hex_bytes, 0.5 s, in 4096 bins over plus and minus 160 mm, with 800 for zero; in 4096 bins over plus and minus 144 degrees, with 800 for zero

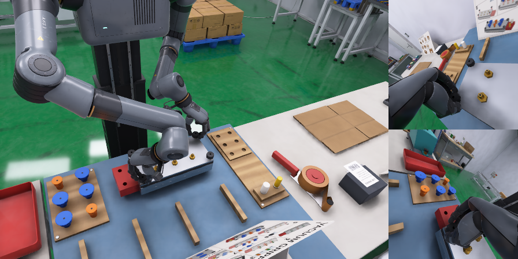R -105 717 523, 1 100 0, -91 1 42, 22, tips 18 26 124, 25 64 126, 6 64 126, -13 41 67. L 70 717 745, -1 100 -1, -99 0 16, 22, tips 17 -27 124, 25 -66 125, 6 -65 126, -13 -40 67. Base. Camera 821, 6 68 73, 100 -9 0

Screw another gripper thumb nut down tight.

8057FA802800801884F478119147B17FC7A57D88007B07CC8008017C480B7FB800801805883F538186FA7C37F08467DB8008467CD8007FF7CC8008007FF
